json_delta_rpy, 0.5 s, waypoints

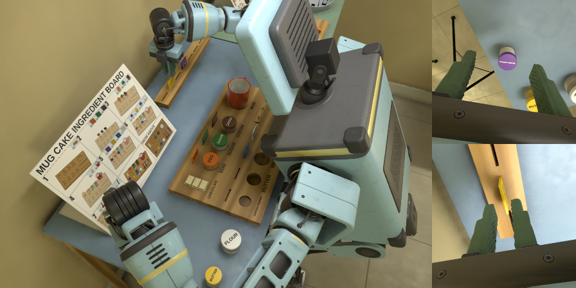R 658 -160 98, 0 0 -100, -100 -1 0, 18. L 413 447 146, 0 0 -100, -59 -81 0, 64. Base. Camera 143 640 941, 22 -54 -81, -93 -37 -1

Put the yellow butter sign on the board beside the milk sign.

{"right": {"position": {"x": 0.5, "y": 0.3, "z": -46.2}}, "base": {"forward": -0.2, "left": -0.2, "turn_left": 0.0}}
